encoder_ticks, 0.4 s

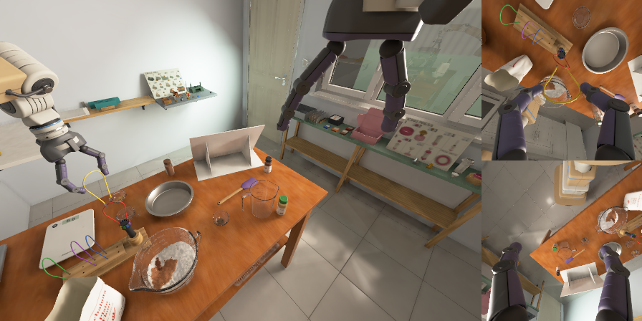R joints 166 -9 -142 74 -65 88 64, 334 -124 614, 0 0 -100, 0 100 0, 126, tips 0 -74 146, 0 74 147. L joints 118 32 -142 49 -80 50 -92, 463 442 362, -3 -15 -99, 98 -21 0, 60, tips 0 38 146, 0 -38 147. Torso joints 742. Base. Head 1 38. Camera 102 5 724, 79 2 -62, 3 -100 0
3937,1948,433,2895,1305,3049,2771,126,0,-74,146,0,74,147,3395,2407,436,2602,1140,2612,999,60,0,38,146,0,-38,147,742,0,0,2048,2064,2479

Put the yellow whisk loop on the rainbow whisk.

3937,1948,432,2895,1305,3049,2771,126,0,-74,146,0,74,147,3346,2454,486,2663,1211,2540,1064,45,0,36,146,0,-35,146,742,0,0,2048,2064,2479
